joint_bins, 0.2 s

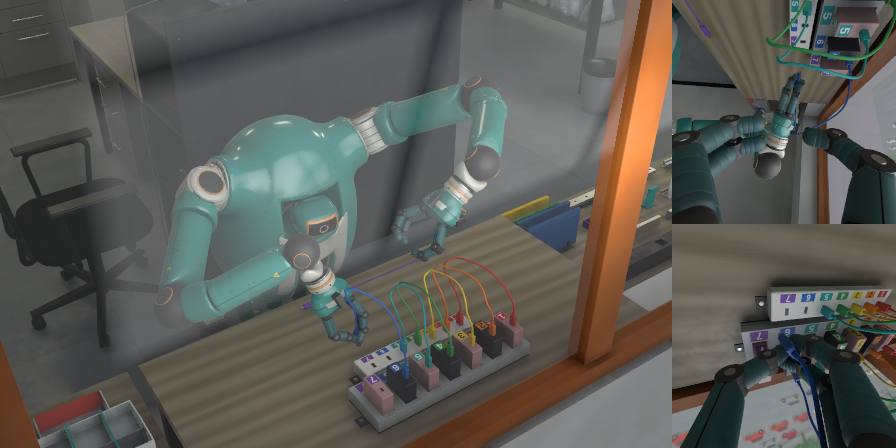R joints 68 51 -31 110 75 -93 -33, 505 -124 135, 28 33 -90, -11 94 31, 0, tips 0 -3 143, 12 14 147, -12 0 143. L joints 126 60 -101 85 -18 60 29, 491 13 294, -11 -73 -67, 99 -9 -7, 36, tips 0 27 130, 12 -26 131, -12 -26 131. Torso joints 468. Base. Camera 1536 -782 1233, -71 43 -55, 54 84 -4

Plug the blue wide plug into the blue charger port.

123 124 124 132 116 126 170 0 128 128 128 128 128 128 128 128 128 130 120 135 118 113 157 100 73 128 128 128 128 128 128 128 128 128 128 128 128 128
